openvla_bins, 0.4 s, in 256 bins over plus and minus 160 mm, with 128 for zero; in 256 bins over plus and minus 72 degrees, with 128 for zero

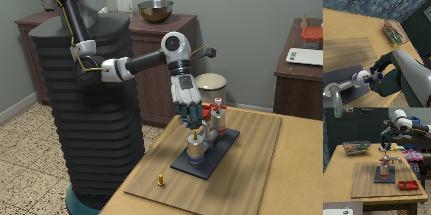R 89 40 946, 6 86 50, 22 48 -85, 25, tips 15 27 124, 24 67 125, 7 66 125, -10 42 56, -22 42 51. Base. Camera 682, -7 -86 -50

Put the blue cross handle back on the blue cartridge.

133 130 126 128 128 128 27 128 128 128 128 128 128 128 128 128 128 128 128 128 128 128 128 128 128
